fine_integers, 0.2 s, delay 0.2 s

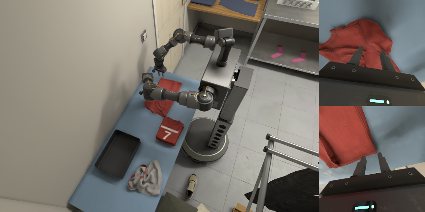R 583 -173 65, -6 0 -100, 99 -13 -6, 34. L 565 111 73, 0 0 -100, 66 -75 0, 50. Base. Camera -3 959 1573, 26 -45 -85, -91 -41 -6
58327,-17252,6534,-23297,-20461,751,3419,56464,11089,7288,-29391,-11014,4,4997,0,0,0

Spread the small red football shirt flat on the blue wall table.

58426,-17282,6322,-22821,-20888,764,3419,58252,11614,7683,-27648,-14807,-44,4997,23,0,0
